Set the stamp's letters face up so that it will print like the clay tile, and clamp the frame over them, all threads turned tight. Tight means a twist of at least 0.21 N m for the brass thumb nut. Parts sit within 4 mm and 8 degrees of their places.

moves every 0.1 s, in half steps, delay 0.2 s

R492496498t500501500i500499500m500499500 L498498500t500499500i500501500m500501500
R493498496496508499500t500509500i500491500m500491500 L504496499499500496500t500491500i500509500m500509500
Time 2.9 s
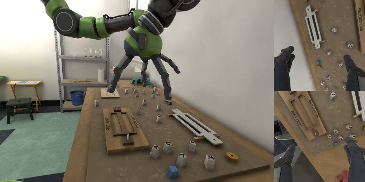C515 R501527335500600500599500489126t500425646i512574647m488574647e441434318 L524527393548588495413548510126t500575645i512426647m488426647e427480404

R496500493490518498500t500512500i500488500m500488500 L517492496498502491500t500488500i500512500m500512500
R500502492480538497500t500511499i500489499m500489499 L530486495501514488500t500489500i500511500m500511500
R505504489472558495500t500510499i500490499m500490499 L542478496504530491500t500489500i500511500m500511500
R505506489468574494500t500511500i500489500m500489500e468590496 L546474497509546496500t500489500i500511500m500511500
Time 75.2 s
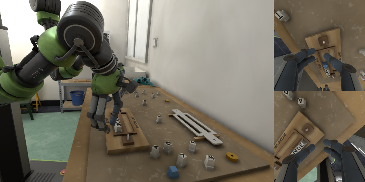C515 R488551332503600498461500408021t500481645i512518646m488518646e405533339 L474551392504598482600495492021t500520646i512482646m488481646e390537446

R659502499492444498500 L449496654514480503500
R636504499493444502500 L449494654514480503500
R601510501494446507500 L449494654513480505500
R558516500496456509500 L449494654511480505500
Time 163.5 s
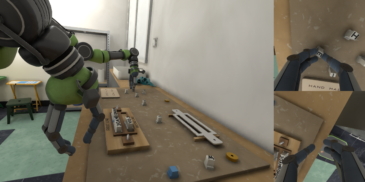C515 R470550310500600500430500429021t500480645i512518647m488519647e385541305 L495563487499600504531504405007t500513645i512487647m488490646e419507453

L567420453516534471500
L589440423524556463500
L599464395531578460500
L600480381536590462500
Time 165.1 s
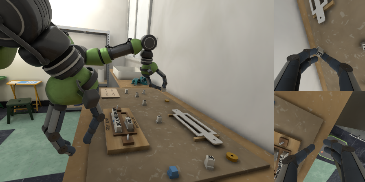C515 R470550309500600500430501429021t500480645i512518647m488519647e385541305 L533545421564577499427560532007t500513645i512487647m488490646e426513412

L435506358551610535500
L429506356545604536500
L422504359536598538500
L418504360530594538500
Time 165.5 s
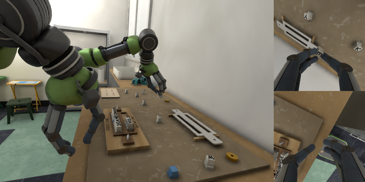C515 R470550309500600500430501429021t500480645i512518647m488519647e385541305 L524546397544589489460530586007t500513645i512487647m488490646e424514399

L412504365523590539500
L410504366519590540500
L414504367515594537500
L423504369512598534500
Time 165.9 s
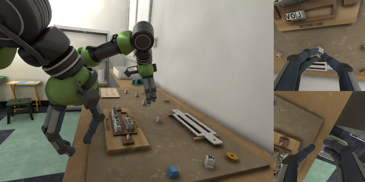C515 R470550309500600500430501429021t500480645i512518647m488519647e385541305 L510547373517598489507510599007t500513645i512487647m488490646e421514389

L448504380509594523500
L472508398505586514500
L490518434501558504500
L496530466
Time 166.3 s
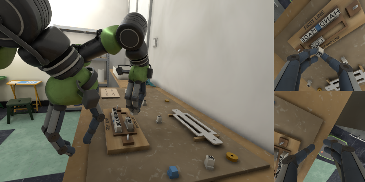C515 R470550309500600500430501429021t500480645i512518647m488519647e385541305 L499548352494600494556509582007t500513645i512487647m488490646e418513379

L499534489498512500500
L498532500
L498526501
L498518501
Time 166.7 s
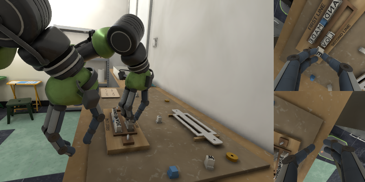C515 R470550309500600500430501429021t500480645i512518647m488519647e385541305 L498553346491600495571509570007t500513645i512487647m488490646e417513378

L498512501
L498508501
hold
hold
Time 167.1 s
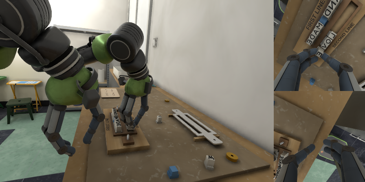C515 R470550309500600501430501429021t500480645i512518647m488519647e385541305 L498556346492600495571510569007t500513645i512487647m488490646e416514379

hold
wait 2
L497500505500500498500
L496502509501502496500
L495502511
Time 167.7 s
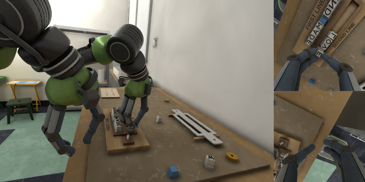C515 R470550309500600501430501429021t500480645i512518647m488519647e385541305 L498557346492600495571509569007t500513645i512487647m488490646e416514379

L496502509501502496500
L496502507
L497504503
L497506503
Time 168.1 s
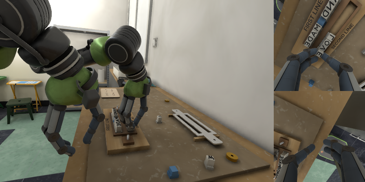C515 R470550309500600500430501429021t500480645i512518647m488519647e385541305 L498557347494600496572508569007t500513645i512487647m488490646e415516380

L498510501
L498510501500502500500
L500506502500504500500
hold
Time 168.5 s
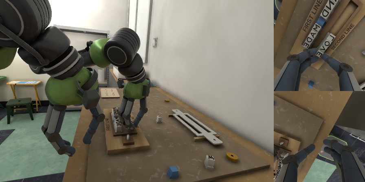C515 R470550309500600501430501429021t500480645i512518647m488519647e385541305 L498559347494600496572507569007t500513645i512487647m488490646e414516380

L498500501
hold
hold
hold
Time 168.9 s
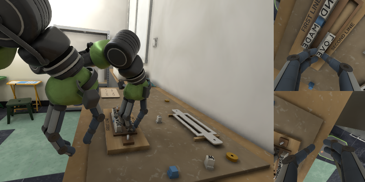C515 R470550309500600501430501429021t500480645i512518647m488519647e385541305 L498560347494600496574507567007t500513645i512487647m488490646e414516380

L498500501t500494497i500508497m500503499
L498502501
Lt500498499i500502499m500501499
Lt500502501i500499500m500497501
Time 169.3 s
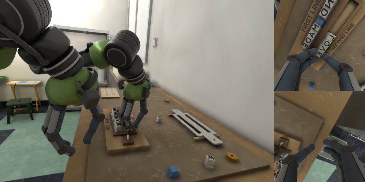C515 R470550309500600501430501429021t500480645i512518647m488519647e385541305 L498560347494600496574507567005t500512645i512487647m488492645e414516380

Lt500503501i500498500m500495501
Lt500504501i500497500m500494501
Lt500503500
Li500499500
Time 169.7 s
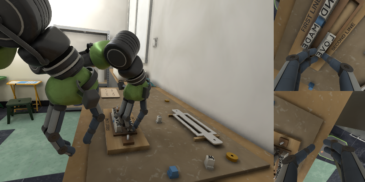C515 R470550309500600501430501429021t500480645i512518647m488519647e385541305 L498560347494600496574507567011t500515646i512484647m488488646e414516380

Lt500502500m500498501
Lt500501500
Lm500498501
Lm500499500
Lm500499500
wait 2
R501498502500486500500 L498480501
R512498503500470500500 L495462505t500502500i500498500m500497500
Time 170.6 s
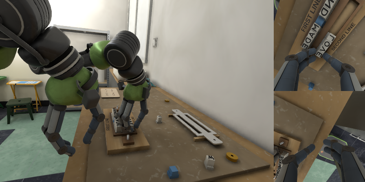C515 R470550309500600501430501429021t500480645i512518647m488519647e385541305 L498560347494600496574507567016t500517646i512483647m488484647e414516380

R535496507501446496500 L484438523
R561492511503430488500 L469430548500498498500t500502500m500498500
R595486524504420476500 L446444585
R623480535504418466500 L428468616500496498500
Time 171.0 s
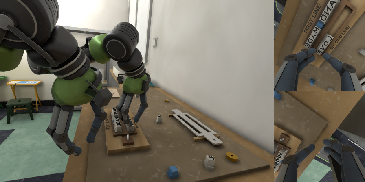C515 R475550310502600501450502413021t500480645i512518647m488519647e393541304 L496552350494600496573507568020t500519646i512481647m488482647e413517381

R639478547502420459500 L414488637500496498500
R645480553495420453500 L408496644502496499500
R647484553485420447500 L406500645502496499500
R647488547471418441500 L406500645502496499500
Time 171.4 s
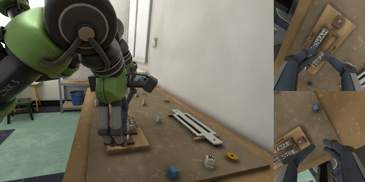C515 R497547317521598507496508400021t500480645i512518647m488519647e411538303 L484548370496600496572506569021t500519646i512481647m488482647e402528393

R642490534454416435500 L408502646502494499500
R634492517438416433500 L408502646502494499500
R616490498423414435500 L408502644504494499500
R598488481414416441500 L406500643
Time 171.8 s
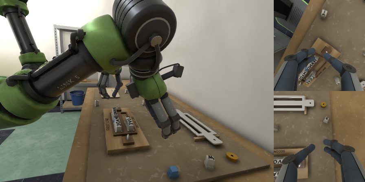C515 R522545323550586504541480411021t500480645i512518647m488519647e425533305 L469548394498600496570504571021t500519646i512481647m488482647e386536404

R576486468405414451500 L406500643504496499500
R559486461401414461500 L406500643502496499500
R539486458397414474500 L408500644503494497500
R523488458396414488500 L409500640
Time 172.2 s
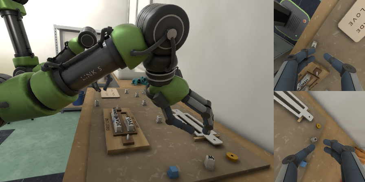C515 R538543319575566497560430461021t500480645i512518647m488519647e429531308 L454549418499600498568503573021t500519646i512481647m488482647e370540411

R504490460394414502500 L413502633504496499500
R487494462395414515500 L422502621504496499500
R467500467400414529500 L439506596
R449508475405412540500 L456508567
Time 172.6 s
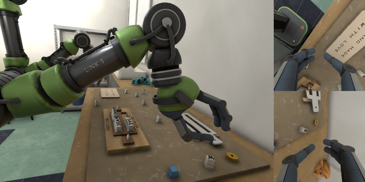C515 R541541313578562499558427536021t500480645i512518647m488519647e430530310 L439549441500600498566501575021t500520646i512481647m488482647e358541412

R427516486417408553500 L474508537502498499500
R408524496431404563500
R391534506452398568500
R388540511472392569500
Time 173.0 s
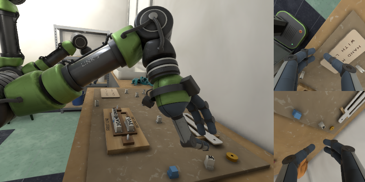C515 R531544310559581501537472589021t500480645i512518647m488519647e427532312 L434550449501600499566500576021t500520646i512481647m488482647e354541410

R413536511487386559500
R447528507496378542500
R489516503500372525500
R520510501504368509500
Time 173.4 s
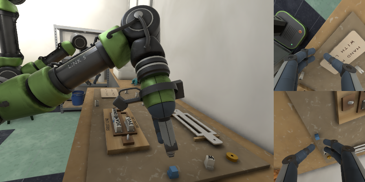C515 R515550312523596516481488597021t500480645i512518647m488519647e423534310 L434550449501600500565500576021t500520646i512481647m488482647e354541410

R539506500506368501500
R543506501507372498500
R539510500507390498500
R533516500505412497500
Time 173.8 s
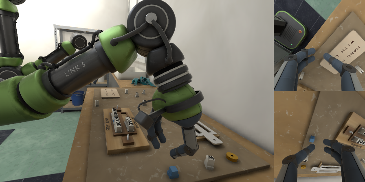C515 R519552313500596528420483558021t500480645i512518647m488519647e427532306 L434550449501600500565500576021t500520646i512481647m488482647e354541410

R521522499505444497500
R508526500
R500524500
R498520501
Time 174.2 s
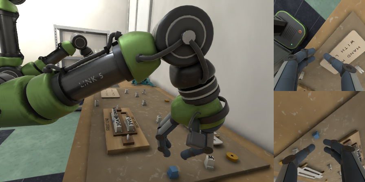C515 R523556313489595528404483522021t500480645i512518647m488519647e431530304 L434550449501600500565500576021t500520646i512481647m488482647e354541410

hold
R498508500
hold
hold
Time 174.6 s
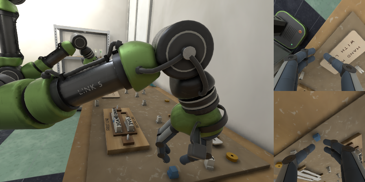C515 R523559313489595528404483521021t500480645i512518647m488519647e430530304 L434550449501600500565500576021t500520646i512481647m488482647e354541410

hold
R498508500
R499516498498500500500
R499526498
R499528498
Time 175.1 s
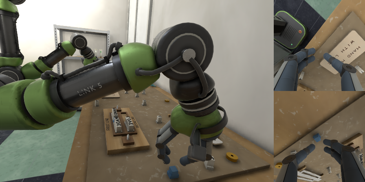C515 R523560313489595528404483521021t500480645i512518647m488519647e430531304 L434550449501600500565500576021t500520646i512481647m488482647e354541410

R498526500
R498518500
hold
hold
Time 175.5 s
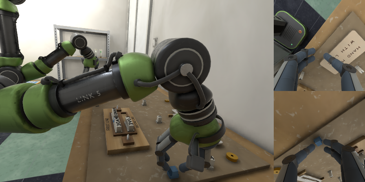C515 R523564312489596527404483521021t500480645i512518647m488519647e429531304 L434550449501600500565500576021t500520646i512481647m488482647e354541410

hold
R498500500t500504500i500496500m500496500
Rt500505500i500495500m500495500
Ri500495500m500495500
Rt500505500i500495500m500495500
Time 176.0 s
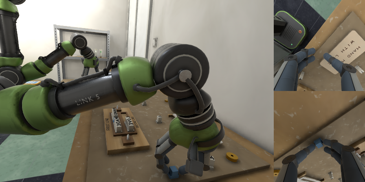C515 R523565312490596527404483521018t500482645i512517647m488517647e429531304 L434550449501600500565500576021t500520646i512481647m488482647e354541410

Rt500502499i500498499m500498499
Rt500504499i500497499m500497499
hold
Rt500504499i500496499
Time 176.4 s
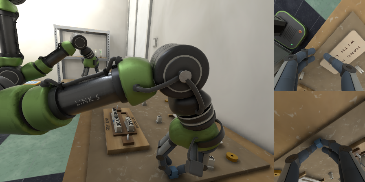C515 R523565312490596527404483521010t500486645i512514647m488512646e429531304 L434550449501600500565500576021t500520646i512481647m488482647e354541410

Rm500498500
Ri500495498
Ri500494498
hold
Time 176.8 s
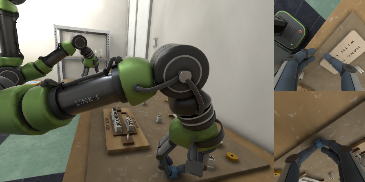C515 R523565312490596527404483521008t500487645i512514647m488510646e429531304 L434550449501600500565500576021t500520646i512481647m488482647e354541410

hold
R498484501
R497466503
R494434509
R486412521
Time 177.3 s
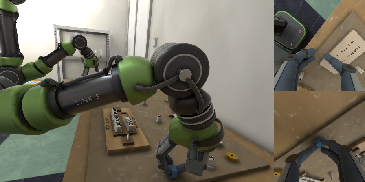C515 R523564313489596527404483521007t500487645i512514647m488510646e429531304 L434550449501600500565500576021t500520646i512481647m488482647e354541410

R468412554500498500500
R449430588
R432456615
R424478629502498500500
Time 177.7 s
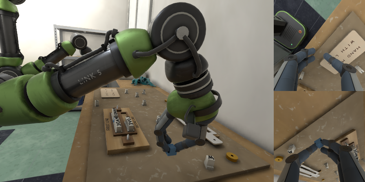C515 R519550320490596527403484520007t500487645i512514647m488509646e430531306 L434550449501600500565500576021t500520646i512481647m488482647e354541410

R421490635
R418496636502496500500
R421498635
R422500631
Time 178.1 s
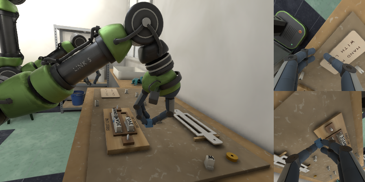C515 R507548342490596527403484519007t500487645i512514647m488509646e422534313 L434550449501600500565500576021t500520646i512481647m488482647e354541410

R432508615500498502500
R444516593
R465528559
R481534528
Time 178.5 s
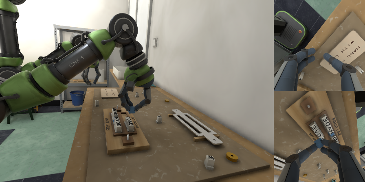C515 R495549362489596527403484518007t500487645i512514647m488509646e416535318 L434550449501600500565500576021t500520646i512481647m488482647e354541410

R494536509
R498532501
R498526500
R498520500
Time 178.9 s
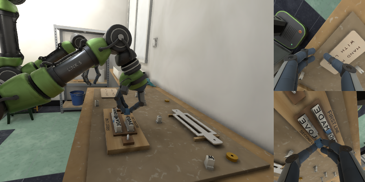C515 R493555365488596527403483518007t500487645i512514647m488509646e413536318 L434550449501600500565500576021t500520646i512481647m488482647e354541410

R498512500
R499508498
R499504498
hold
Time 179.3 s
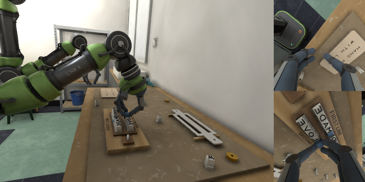C515 R493557365488596527403483518007t500487645i512514647m488509646e412537318 L434550449501600500565500576021t500520646i512481647m488482647e354541410

hold
R498500500
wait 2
R499502496
R501504494500500498500
R501506494
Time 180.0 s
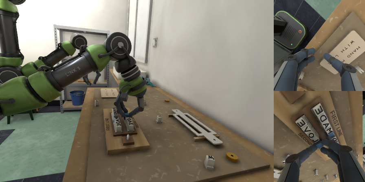C515 R493558365488596527403483518007t500487645i512514647m488509646e412537318 L434550449501600500565500576021t500520646i512481647m488482647e354541410

R499506496
R499508496
R499512498
R499510498500498500500
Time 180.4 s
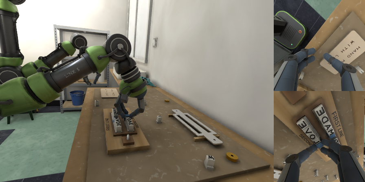C515 R493559364489596527403484518007t500487645i512514647m488509646e411537317 L434550449501600500565500576021t500520646i512481647m488482647e354541410

R498508500500496500500
hold
hold
hold
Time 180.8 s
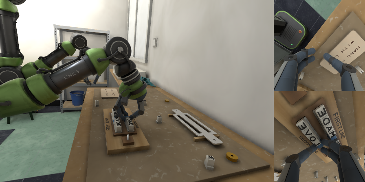C515 R493561364489596527403484516007t500487645i512514647m488509646e411537317 L434550449501600500565500576021t500520646i512481647m488482647e354541410

Rt500504499i500493498m500498499
R498502500t500505499m500497499
Rt500502499i500498499m500499499
Rt500499500i500501500m500502501
R498502500t500497500i500502500m500504501
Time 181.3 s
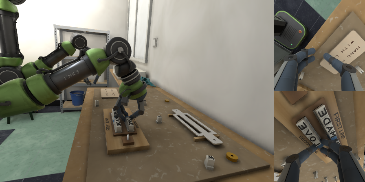C515 R493561364489596527403484516006t500488645i512514647m488508645e411537317 L434550449501600500565500576021t500520646i512481647m488482647e354541410

Rt500495501i500503500m500506501
Rt500496500
Rt500495501
Rt500495501m500501500
